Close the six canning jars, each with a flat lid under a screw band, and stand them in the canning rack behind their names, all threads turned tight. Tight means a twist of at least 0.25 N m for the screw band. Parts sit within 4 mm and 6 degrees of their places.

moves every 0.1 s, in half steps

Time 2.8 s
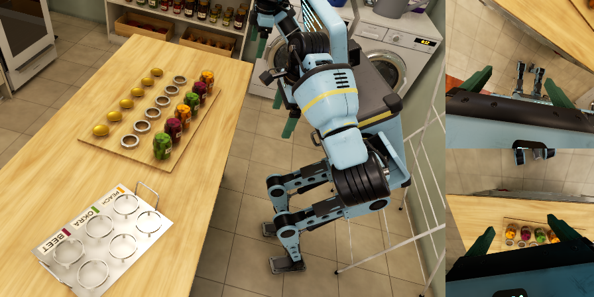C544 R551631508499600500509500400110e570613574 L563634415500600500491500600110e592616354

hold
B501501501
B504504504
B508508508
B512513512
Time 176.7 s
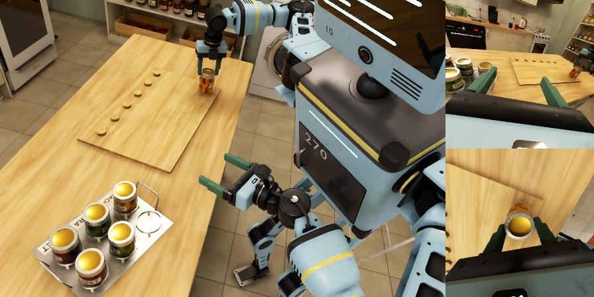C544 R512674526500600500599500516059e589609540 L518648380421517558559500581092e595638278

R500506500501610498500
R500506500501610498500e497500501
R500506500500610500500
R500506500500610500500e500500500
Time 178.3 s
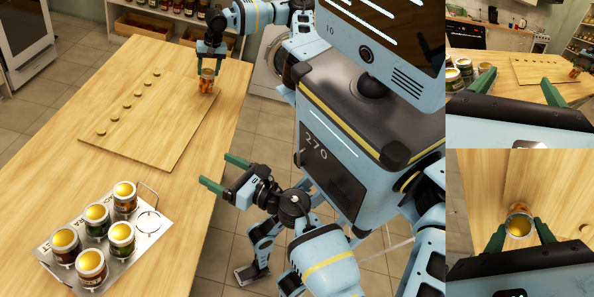C544 R512674526499600500400499492059e589607540 L518647380421517558559500581092e595638278

R502506501499596497500
R502506501499580497500
R502506501499548497500
hold
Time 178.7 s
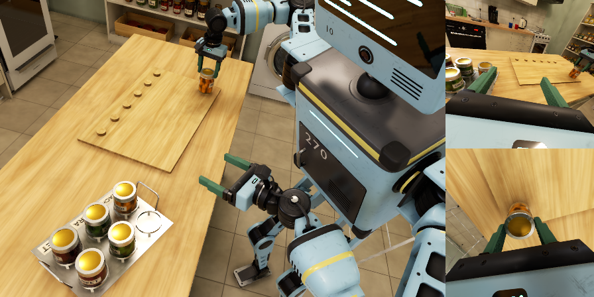C544 R512674527499600500408499538059e588605539 L518648380421517558559500581092e595638278

hold
hold
R502498501501478498500e500508500
R501488498501452498500
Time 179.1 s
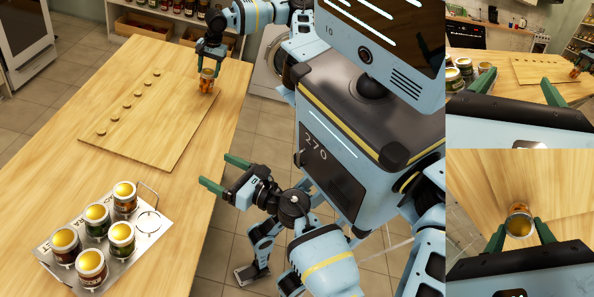C544 R513674527500600501404500528059e589606539 L518648380421517558559500581092e595638278

R497480486498422499500
R495476468498402499500e493500503
R491476446500392500500e481508504
R486474428499390502500e471508504
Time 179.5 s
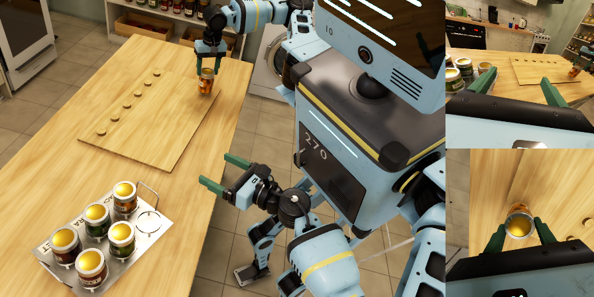C544 R511669518500600500410500457059e586607540 L518648380421517558559500581092e595638278

R485476415498390499500e456508504
R483476407498390499500e445510504
R484478402500388500500e434512501
R484478402499390502500e427512497
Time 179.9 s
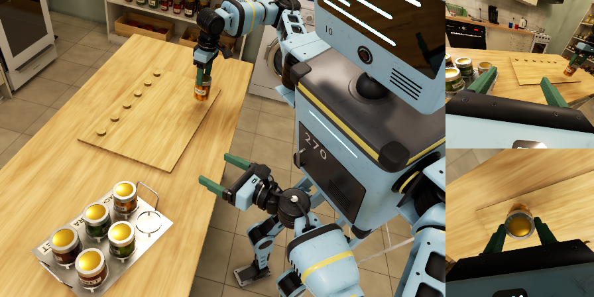C544 R508665498500600501471501404059e575609540 L518647380421517558559500581092e595638278

R483478404497390501500e420514494
R483480404498390499500e410516488
R483480404500390500500e402516480
R484482402500390500500
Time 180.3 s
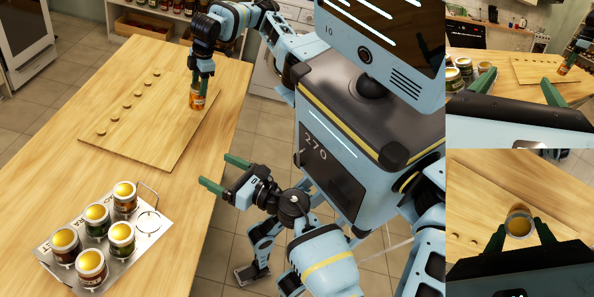C544 R504661477500600501551501414059e556612538 L518648380421517558559500581092e595639278

R483478404498390499500
R483480404498390499500
R483480404498390499500
R484480402500390500500
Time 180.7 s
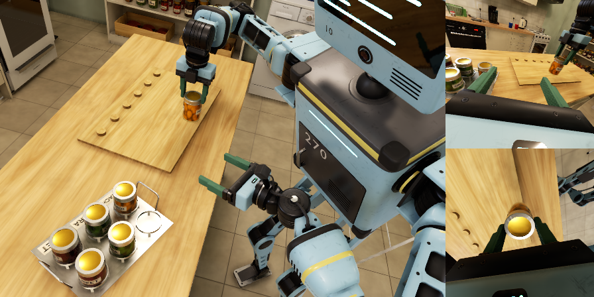C544 R501657459500600500595500469059e533615528 L518648380421517558559500581092e595638278

R484480402499390502500
R482482401497390501500e413508422
R481482403498390499500e420502418
R483480404500390500500e426502409 L499500502
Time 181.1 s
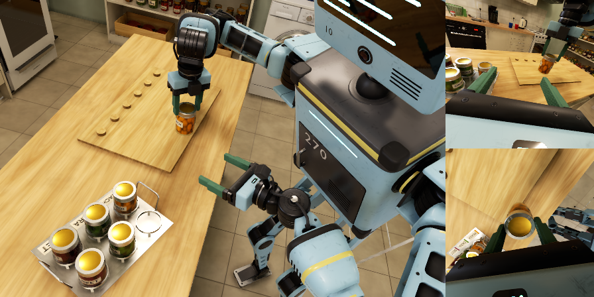C544 R498653437500600500587500549059e514617511 L518648380421517558559500581092e595638278

R484482402498390499500e435504406 L489504509
R484484402498390499500e444498407 L475510519
R483484404497390501500e455482409 L451516537
R483486407497390501500e465466416 L433524554
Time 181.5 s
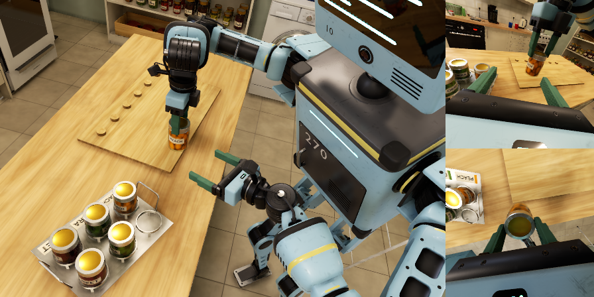C544 R494649413500600500513500599059e501617491 L511650386421517558559500581092e590640283

R484486420497390501500e474470427 L422526563
R487490436498394499500e481486439 L418530565
R492496458500412500500e487500458 L418530565
R495498475499436502500e494500477 L424526560
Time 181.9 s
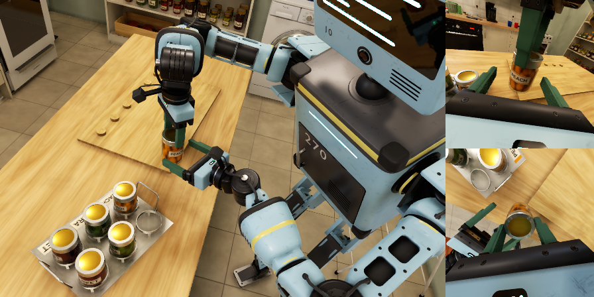C544 R492648401500600501445499584059e497613477 L493656399421517558559500581092e576645298

R498498489497466501500 L444518544
L467510528
L485506512
hold
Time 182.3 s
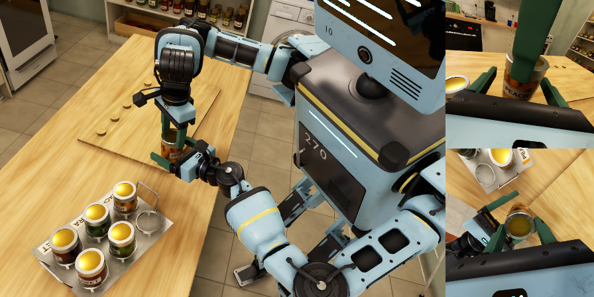C544 R492648400500600500438500578059e497613476 L486659405421517558559500581092e571646307

L500500500
hold
R500498500 L500500500500500500479
hold
L504502498500500500467
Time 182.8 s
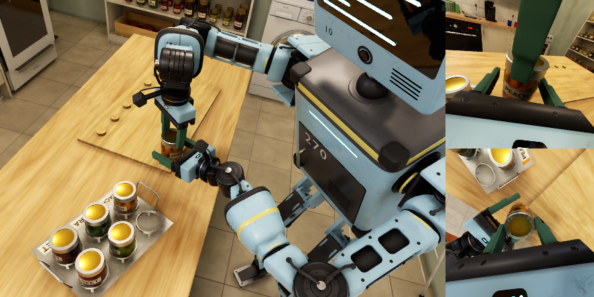C544 R492648400500600500438500578059e497613476 L486659405421517558559500581073e571646307

hold
hold
hold
R499498502502506501500
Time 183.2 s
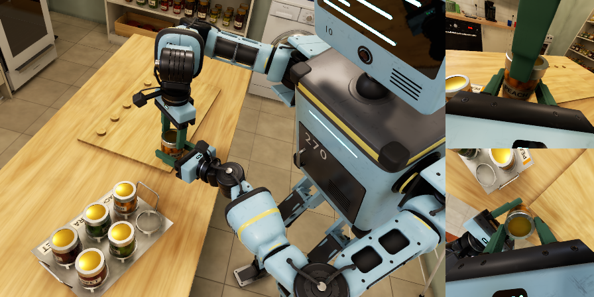C544 R492648400500600500438500578059e497613476 L487659404421517558559500581059e571647307

R500498500502532501500
R500498500502564501500
R500498500502590501500
R500498500502606501500e501494503
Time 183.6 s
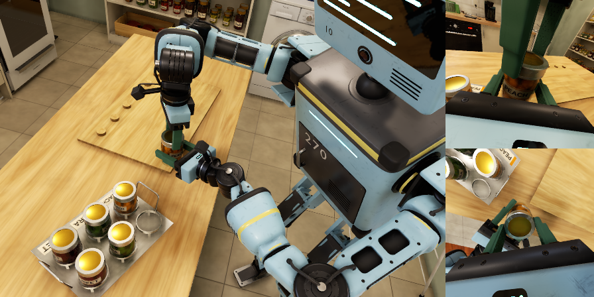C544 R492648400500600500466500594059e496613476 L487659404421517559559500581059e571647307

R500498500502612501500
R500498500502612501500e500492500
R500498500502612501500
R500498500502612501500e502488501
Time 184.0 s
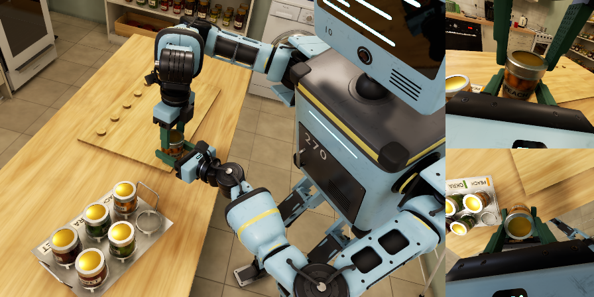C544 R492648400500600500555500583059e497612476 L487659404421517558559500581059e571647307

R499498502502614501500 L500500500
R499498502502614501500
R500500500502612501500
R500498500502612501500e500492500
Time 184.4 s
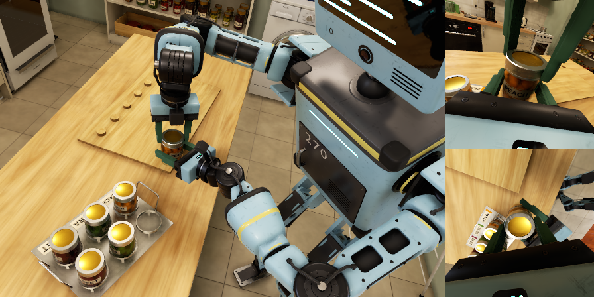C544 R492648400500600500599500515059e497611476 L487659405421517558559500581059e571647307

R500498500502612501500
R500496500502614501500e502486501
R499496502502614501500
R499498502502610501500
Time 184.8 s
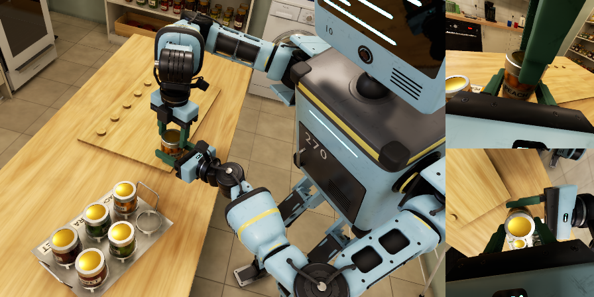C544 R492648400500600500583500445059e497609477 L487659405421516559559500581059e571647307

R499500502502598501500
R498496499502584501500
R500498500502552501500e501494503
R502498501500520500500
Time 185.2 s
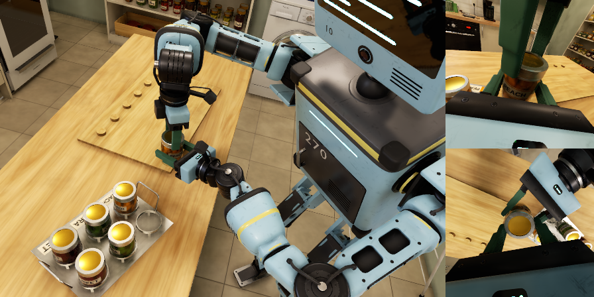C544 R491648400500600500532500405058e497608476 L487659405422517560561500579059e571646306

hold
R500498500
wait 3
L498498496
hold
hold
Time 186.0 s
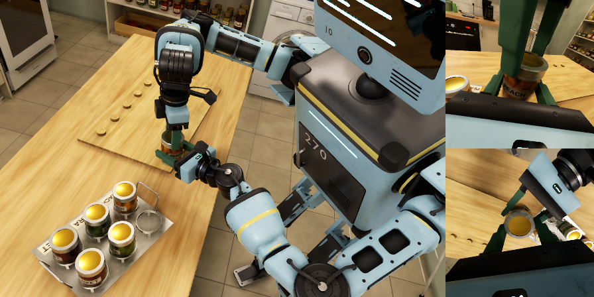C544 R491648400500600500531500405058e497608477 L487659405422517560561500579059e571646306

L497498498500496500515
hold
hold
hold
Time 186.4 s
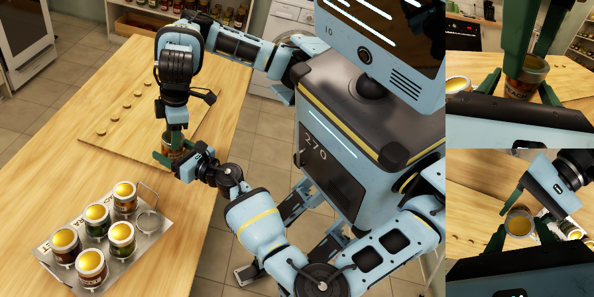C544 R491649400500600500529500404058e497608477 L486659404421517559560500580074e571646306

R500498500500488500500 L508498496500498500518
R500498500500468500500 L519494486
R500496500500440500500 L538488472
R501496498500414500500e500500500 L559480455e536488442
